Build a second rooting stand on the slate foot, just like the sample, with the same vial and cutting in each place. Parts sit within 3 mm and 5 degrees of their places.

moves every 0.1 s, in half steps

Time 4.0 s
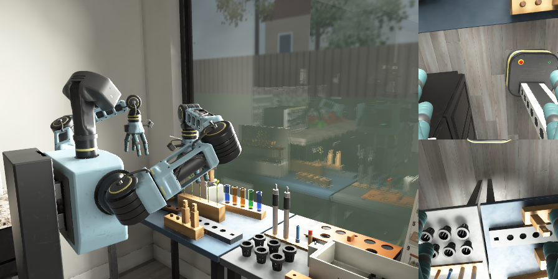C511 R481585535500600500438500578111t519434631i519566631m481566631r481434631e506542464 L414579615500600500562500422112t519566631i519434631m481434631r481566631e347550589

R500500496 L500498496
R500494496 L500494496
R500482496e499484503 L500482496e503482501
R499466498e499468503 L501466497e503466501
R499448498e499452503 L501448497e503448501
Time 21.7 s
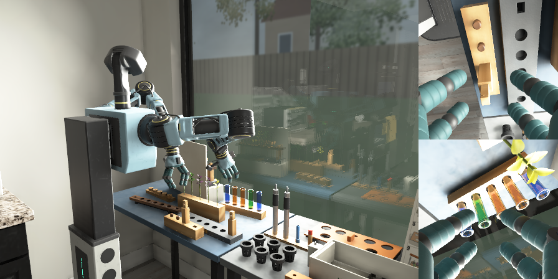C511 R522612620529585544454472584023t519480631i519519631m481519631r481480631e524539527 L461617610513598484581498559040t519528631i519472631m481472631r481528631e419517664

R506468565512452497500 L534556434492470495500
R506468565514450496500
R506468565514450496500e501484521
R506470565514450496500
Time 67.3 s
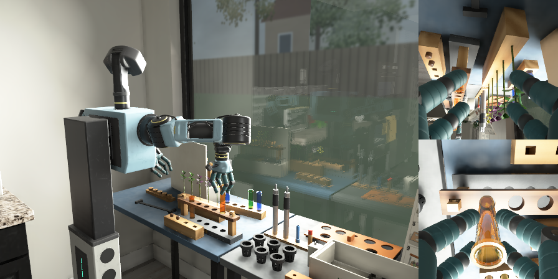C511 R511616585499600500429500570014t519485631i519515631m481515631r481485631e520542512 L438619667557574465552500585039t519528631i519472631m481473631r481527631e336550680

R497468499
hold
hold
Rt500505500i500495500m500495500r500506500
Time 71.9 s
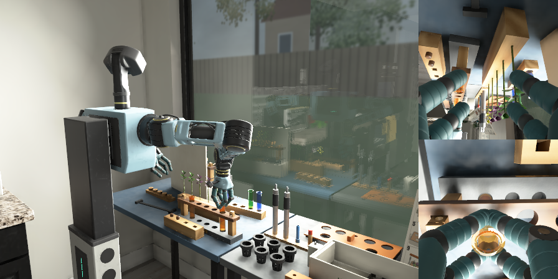C511 R511634585498600504429495570000t519497630i519504630m481504630r481497630e521547514 L438619667557574465552500585039t519528631i519472631m481473631r481527631e336550680

R499526498
R499526498
R499520498
hold
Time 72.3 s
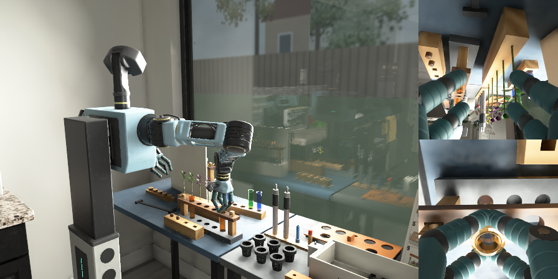C511 R511638585497600504429495570000t519497630i519504630m481504630r481497630e521548515 L438619667557574465552500585039t519528631i519472631m481473631r481527631e336550680

hold
hold
hold
Rt499502499i500495498m500495498r500504498
Rt499498501i500502501m500501501r500498501
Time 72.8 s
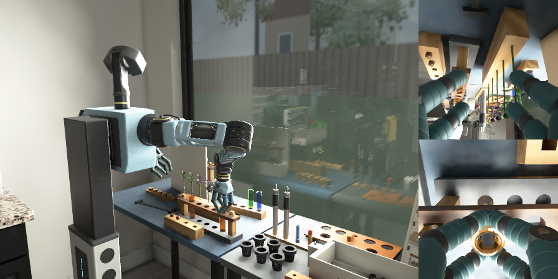C511 R511638585498600504429495570000t519496630i519504630m481504631r481496631e522548516 L438619667557574465552500585039t519528631i519472631m481473631r481527631e336550680

Rt499487501i500513500m500512500r500487500
Rt500485501i500515500m500512500r500488500
Rt500486500
Rt500495500i500505500r500495500
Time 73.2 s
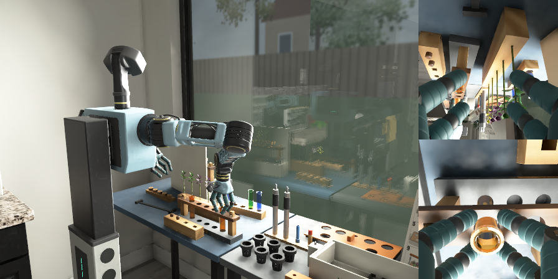C511 R511638585498600504429495570020t519481631i519517631m481515631r481484631e521548516 L438619667557574465552500585039t519528631i519472631m481473631r481527631e336550680

Rt499500500i500501500r500498500
Rt500503500
Ri500499500
hold
R499488498t500497500i500502500m500503500r500497500
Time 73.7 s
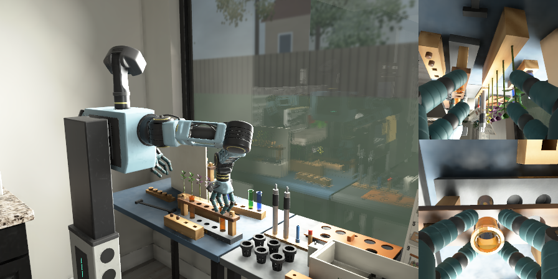C511 R511638585498600504429495570017t519483631i519517631m481517631r481483631e521548516 L438619667557574465552500585039t519528631i519472631m481473631r481527631e336550680

R499468498
R506454510
R520456528499498498500r500499500
R543466556501496497500
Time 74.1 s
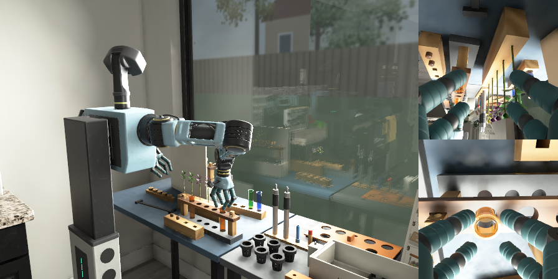C511 R512633587498600504429495570022t519480631i519519631m481519631r481480631e521547515 L438619667557574465552500585039t519528631i519472631m481473631r481527631e336550680

R564480585501494497500
R580486608502494496500
R585490619502494496500
R580492627503494493500
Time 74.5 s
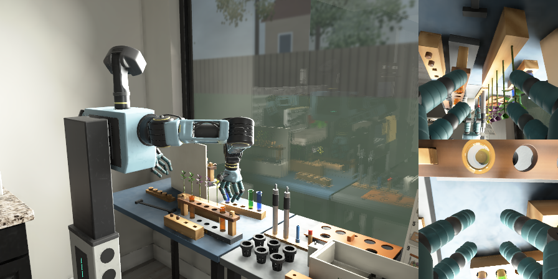C511 R523630602499600504427496568023t519480631i519519631m481519631r481480631e525546529 L439619667557574465552500585039t519528631i519472631m481473631r481527631e336550680

R566492634503494493500e503502628
R544492640505492492500e494502636
R517492646505492492500
R490492648505492492500
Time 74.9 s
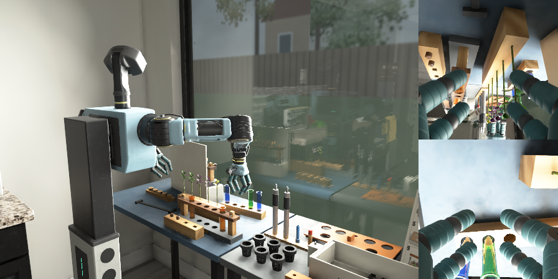C511 R532630621501600505424498565023t519480631i519519631m481519631r481480631e525546550 L438619667557574465552500585039t519528631i519472631m481473631r481527631e336550679

R466492647505494492500
R449492644506494494500
R440494640506494494500
R442498625504494495500e431520615
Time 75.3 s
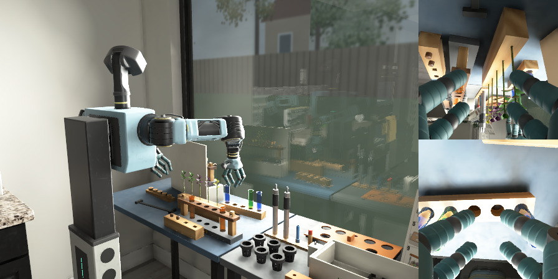C511 R526628647504600506422499562023t519480631i519519631m481519631r481480631e518550570 L438619667557574465552500585039t519528631i519472631m481473631r481527631e336550679

R450506600504496495500e433518597
R465512567504496495500
R480510536
hold
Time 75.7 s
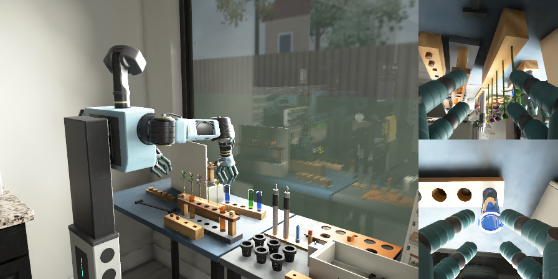C511 R520629660505600508420500560023t519480631i519519631m481520631r481480631e509552583 L438619668557574465552500585039t519528631i519472631m481473631r481527631e336550680

hold
hold
hold
hold
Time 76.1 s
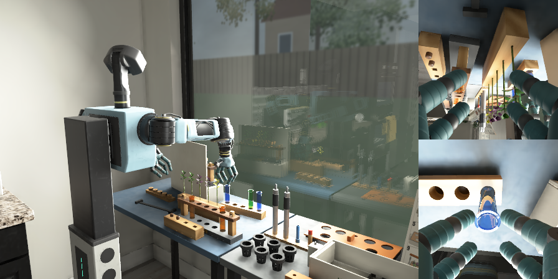C511 R519630661506599508420500560023t519480631i519519631m481520631r481480631e508552583 L438619667557574465552500585039t519528631i519472631m481473631r481527631e336550680

hold
hold
R502498496
hold
hold
